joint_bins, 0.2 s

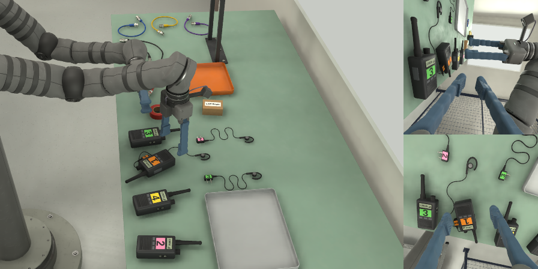R joints 55 -19 36 78 64 159 56, 612 -280 909, -3 0 -100, 38 -92 -1, 80. L joints 30 6 -30 78 -104 74 -7, 550 -129 929, 2 -99 -11, -6 -11 99, 21. Camera 403 -1320 1911, 20 71 -68, 97 -22 6

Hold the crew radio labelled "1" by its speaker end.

133 126 134 126 128 121 131 164 128 128 128 128 128 128 128 44
